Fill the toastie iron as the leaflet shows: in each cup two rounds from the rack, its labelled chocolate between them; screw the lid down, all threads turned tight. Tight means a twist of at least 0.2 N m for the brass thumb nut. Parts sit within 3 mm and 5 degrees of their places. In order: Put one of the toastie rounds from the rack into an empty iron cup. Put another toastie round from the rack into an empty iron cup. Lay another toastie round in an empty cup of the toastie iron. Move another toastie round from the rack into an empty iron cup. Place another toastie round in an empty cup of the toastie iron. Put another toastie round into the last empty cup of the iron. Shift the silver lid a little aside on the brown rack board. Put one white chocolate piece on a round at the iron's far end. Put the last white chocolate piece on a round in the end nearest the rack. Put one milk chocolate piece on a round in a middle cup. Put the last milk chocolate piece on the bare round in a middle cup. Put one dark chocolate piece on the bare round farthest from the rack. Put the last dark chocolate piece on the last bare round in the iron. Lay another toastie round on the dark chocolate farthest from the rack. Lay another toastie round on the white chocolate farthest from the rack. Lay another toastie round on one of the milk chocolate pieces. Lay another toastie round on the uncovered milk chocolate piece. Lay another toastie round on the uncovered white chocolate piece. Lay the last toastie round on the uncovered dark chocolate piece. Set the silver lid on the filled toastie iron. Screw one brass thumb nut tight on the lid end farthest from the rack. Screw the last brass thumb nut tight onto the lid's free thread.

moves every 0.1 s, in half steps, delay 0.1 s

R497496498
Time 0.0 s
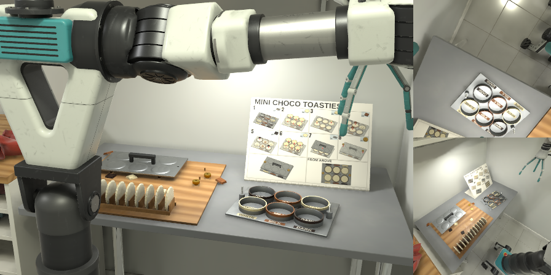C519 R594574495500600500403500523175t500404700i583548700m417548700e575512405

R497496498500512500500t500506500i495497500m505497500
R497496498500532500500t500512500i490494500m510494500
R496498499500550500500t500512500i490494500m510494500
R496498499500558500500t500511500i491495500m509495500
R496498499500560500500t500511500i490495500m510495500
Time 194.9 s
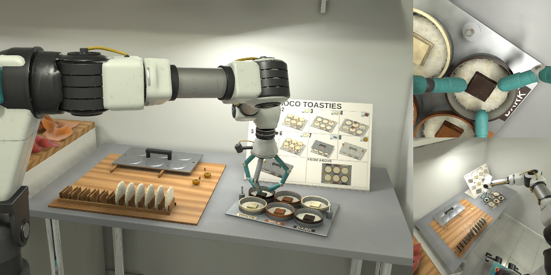C519 R550662579500600500536500593038t500474667i523513668m477513667e536552495

R494400495
R490392497
R481396496
R474408495
R475430497
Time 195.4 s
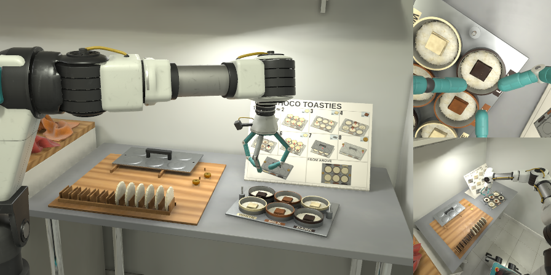C519 R548640579500600500536500593039t500474667i523513668m477513667e538547488

R481450496
R488472496
R492486497
hold
hold
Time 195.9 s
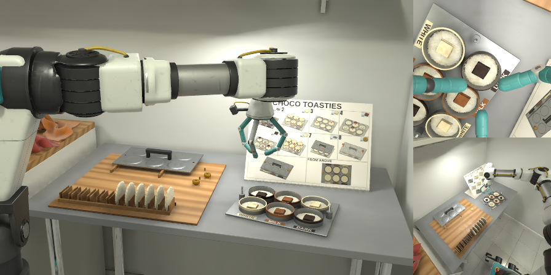C519 R545632579500600500536500593039t500474667i523513668m477513667e539546487

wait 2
Rt500499501m500501501
Rt500491510i507504510m493504510
Rt500469525i525514525m475515525
Rt500446529i546526530m454527529
Rt500448519i550529519m450529519
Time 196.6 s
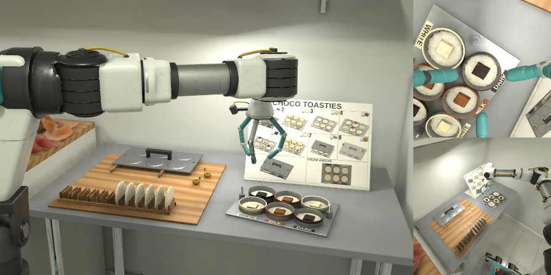C519 R545632579500600500536500593104t500440694i550529693m450529693e539546487

Rt500470507
Rt500484500i514508500m486508500
hold
hold
R504496488t500504500i497498500m503498500
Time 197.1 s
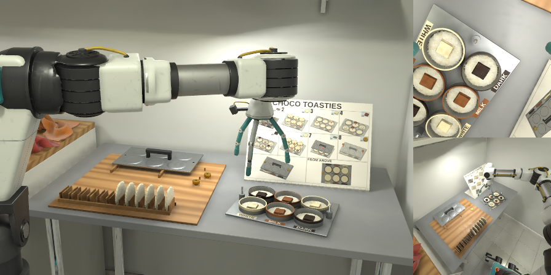C519 R545632579500600500536500593175t500404699i584548699m416548699e539546487

R509496477t500510500i492495500m508495500
R515496466t500513500i490494500m511494500
R516496462t500512500i490494500m510494500
R517496463t500512500i490494500m510494500
R516496465t500512500i490494500m510494500
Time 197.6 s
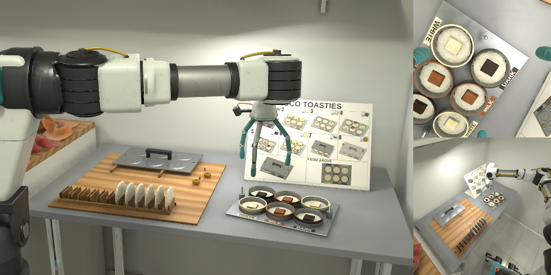C519 R548632573500600500536500593145t500422699i569540700m431540699e540547481

R516498465t500512500i490495500m510494500
R517498463t500512500i490494500m511494500
R516498462t500512500i490494500m511494500
R516496462t500512500i490494500m511494500
R515496464t500512500i490494500m511494500
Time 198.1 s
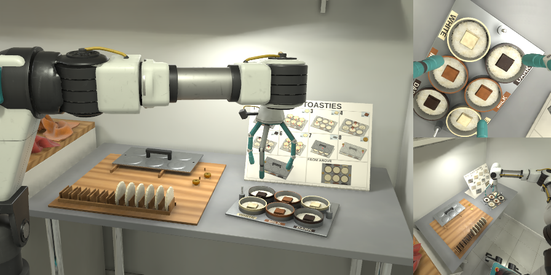C519 R552632565500600500536500593106t500442699i553530700m448530699e541547474

R516496465t500512500i490494500m510494500
R516498465t500512500i490494500m510494500
R516500465500502500500t500512500i490494500m510494500
R516500465t500512500i489494500m510494500
R516502465t500512500i489494500m510494500
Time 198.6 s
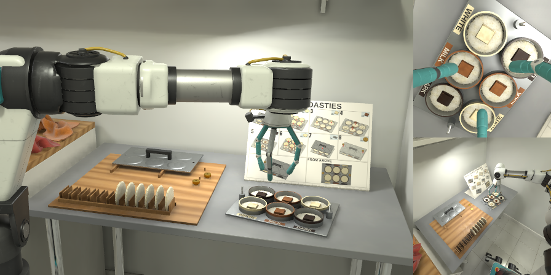C519 R556633559500600500537500593072t500460699i539522700m463522699e542548468

R515504466t500512500i489494500m510494500
R515508466t500511500i489494500m510494500
R514512468t500505500i490495500m509495500
R511520471t500503500i495497500m504498500
R507528480
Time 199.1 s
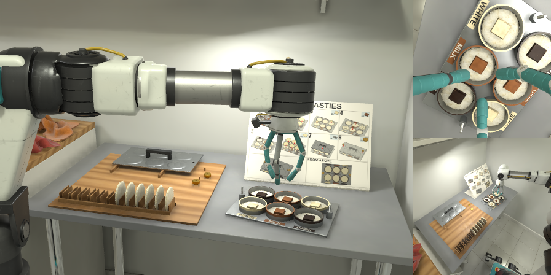C519 R560635551500600500537500593037t500475699i521513700m478513699e542548461

R503538490t500503499i498499499m502499499
R499552494t500501500i499499500m502499500
R497566498t500502500i497498500m502498500
R497566498t500501500i498499500
R498554499t500499500i500501500m500500501
